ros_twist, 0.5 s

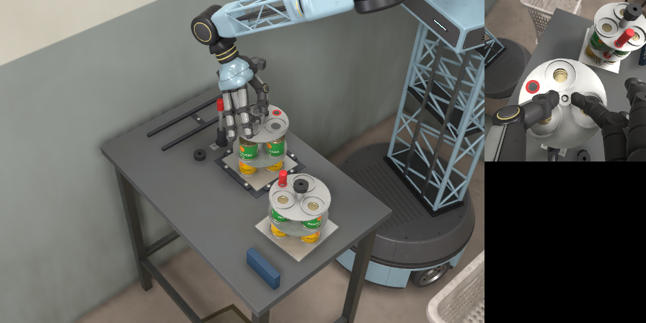R 673 70 200, -29 48 -83, 83 56 4, 14, tips 0 -20 175, 30 99 175, 0 17 177, -30 101 174. Base. Camera 1225 1204 1324, -28 -63 -72, -91 41 0

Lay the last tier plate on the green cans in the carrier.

twist: {linear: {x: -0.002, y: -0.001, z: -0.065}, angular: {x: 0.00, y: 0.00, z: 0.00}}
gripper: {position: 0.000}
thumb: {thumb_x: 0.000, thumb_y: 0.000, thumb_z: 0.000}
index: {index_x: 0.000, index_y: 0.000, index_z: 0.000}
middle: {middle_x: 0.000, middle_y: 0.000, middle_z: 0.000}
ring: {ring_x: 0.000, ring_y: 0.000, ring_z: 0.000}
cmd_vel: {linear: {x: 0.000, y: 0.000}, angular: {z: 0.000}}
